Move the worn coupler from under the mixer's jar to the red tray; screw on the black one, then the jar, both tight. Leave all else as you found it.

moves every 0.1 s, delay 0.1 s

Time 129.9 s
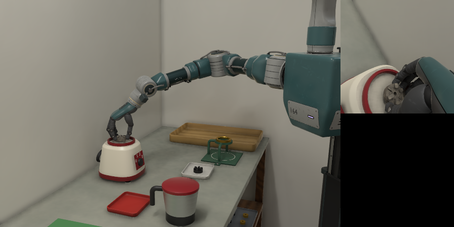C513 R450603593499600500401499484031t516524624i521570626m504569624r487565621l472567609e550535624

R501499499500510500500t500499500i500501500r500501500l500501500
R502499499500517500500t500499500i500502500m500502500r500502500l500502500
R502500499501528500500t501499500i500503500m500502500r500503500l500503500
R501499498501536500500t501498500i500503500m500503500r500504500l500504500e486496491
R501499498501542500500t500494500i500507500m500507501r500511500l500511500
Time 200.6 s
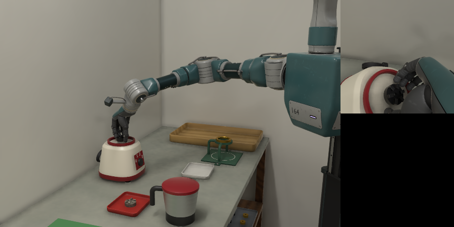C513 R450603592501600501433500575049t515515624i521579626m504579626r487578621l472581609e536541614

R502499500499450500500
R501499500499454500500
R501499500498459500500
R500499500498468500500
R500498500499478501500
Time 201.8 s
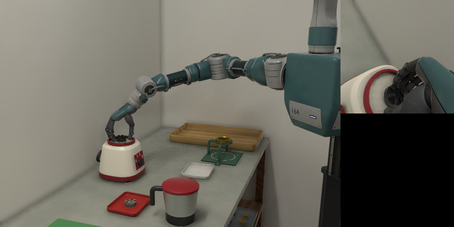C513 R450603592500600500401500484049t515515624i521578626m504579626r487579621l472581609e551538624

R502499499500502500500t500508501i500492500m500492500r500492500l500491500
R502499499500504500500t500512500i500487500m500487500r500488500l500487500
R502499500500509500500t500512500i500487500m500487500r500488500l500487500
R502499500500516500500t500501499i500498499m500500499r500494500l500495500
R502500499501527500500t501506498i500497498m500500498
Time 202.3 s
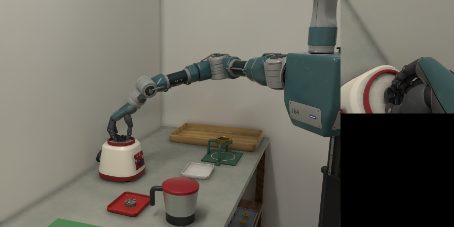C513 R450603592500600500400500494032t515523625i521570627m504569627r487566622l472567609e551538624

R502500499501537500500t501512497i499494498m500499498
R501499499501545501500t502514497i499491498m500496499e479502488
R501499499501549501500t501513497
R500498500501551500500t501514497i499488498m501494499r500499500l500498500
R500498500501551500500r500498500
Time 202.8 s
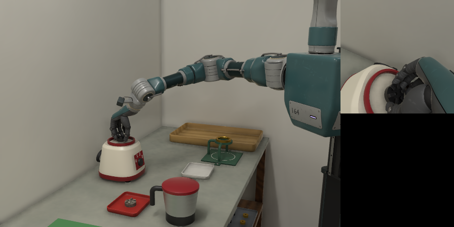C513 R450603592500600500424500565031t515525624i521571626m504570625r487565622l472567609e543540619

R501498500501551500500
R501498500501552501500
R501498500501552500500
R502498499501551500500
R502498499500548500500
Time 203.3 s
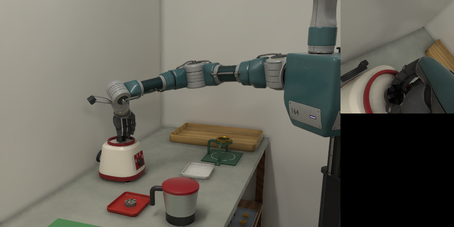C513 R450604592500600500510500600031t515524624i521570626m504569626r487563621l472565609e525544602

R502498499500544501500
R502498499501535500500
R502498499501525500500
R502498499501514500500
R502498499500505500500
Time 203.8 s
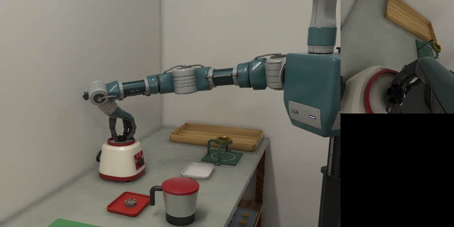C513 R450604592501600500569500573031t515524624i521570626m504569626r487563621l472565609e515547584

hold
hold
R502498499500498501500t502510498i500493498m500497499
R502498498500495501500t500502500i500498500m500499500
R502498499500490500500t500499500i500501500m500501500r500501500l500501500
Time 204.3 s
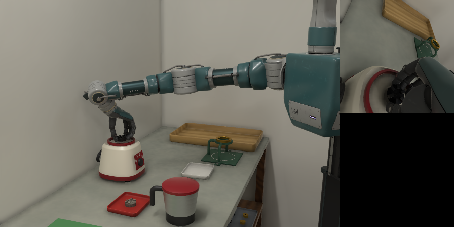C513 R450604592500600500569500573031t515524624i521570626m504570626r487563621l472565609e514547583

R502498499500483499500t499498500m500501500r500502500l500502500
R502498499500470500500t499498500i500501500m500502500r500503500l500503500
R502499500500459500500t500497500i500502500m500502500r500503500l500503500
R502500500500453500500t500494500i500506499m500506499r500509500l500509500
R502500499499450499500t500493500i500507499m500506499r500511500l500512500
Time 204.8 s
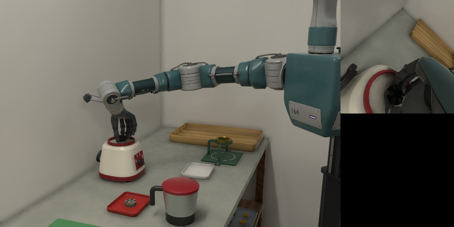C513 R450603592500600500523500597038t514521625i521574626m504573626r487567622l472569609e520545595

R502499499499449499500i500504499r500510500
R502499499499449500500t501498500r500506500l500505500
R503500499499449500500
R503500500499449500500
R502499500499450500500
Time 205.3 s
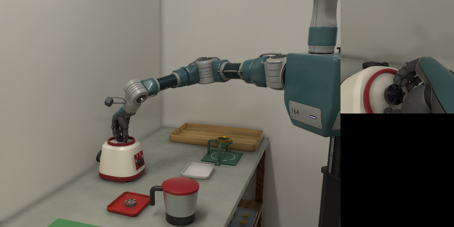C513 R450603592501600500433500574049t515515625i521579625m504578625r487579622l472581609e536541614

R501499500499450500500
R501499500499453500500
R501499500499458501500
R501499500498468501500
R500499501498479500500
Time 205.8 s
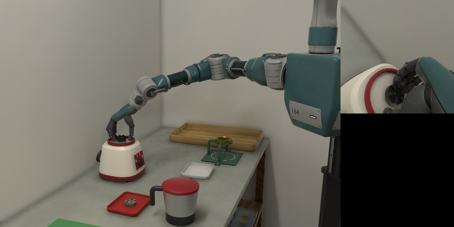C513 R450603592500600501400500497049t515515625i521579625m504579625r487579622l472581609e550539624

R500498501499490500500
hold
hold
R502499499500500500500
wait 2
Rt500504500i500497500m500497500r500497500l501497500
R501499499500502500500t500510500i500492500m500492500r500492500l501491500
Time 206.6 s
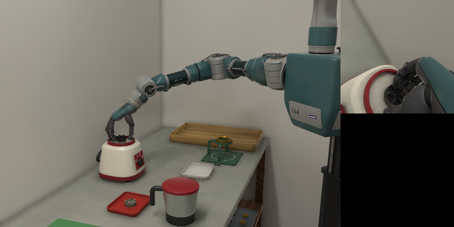C513 R450603592500600500401500484049t515515625i521579625m504579625r487579622l472581609e551539625

R501499499500505500500t500513500i500488500m500488500r500488500l500488500
R501499499500510500500t500512500i500489500m500488500r500488500l500488500
R502500499500517500500t500502499i499500500m500501500r500496500l500497500
R502500499501528500500t501508498i499498499m500501499
R502500499501537500500t502514496i499495498m500499498e486499493
